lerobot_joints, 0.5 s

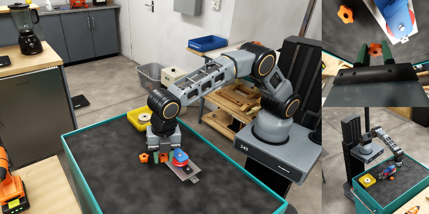R joints 13 39 67 0 74 -66, 604 -127 82, 1 0 -100, -80 60 -1, 32. Torso joints 503. Base. Camera 975 249 598, -59 -61 -54, -72 69 0
{"j1.pos": 13.1, "j2.pos": 38.7, "j3.pos": 67.4, "j4.pos": 0.0, "j5.pos": 73.6, "j6.pos": -66.2, "grip.pos": 34, "t1.pos": 502.5, "forward.pos": 0.0, "left.pos": 0.0, "turn_left.pos": 0.0}

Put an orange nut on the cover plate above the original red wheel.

{"j1.pos": 13.2, "j2.pos": 30.1, "j3.pos": 78.0, "j4.pos": -0.2, "j5.pos": 71.7, "j6.pos": -128.2, "grip.pos": 0, "t1.pos": 502.5, "forward.pos": 0.0, "left.pos": 0.0, "turn_left.pos": 0.0}
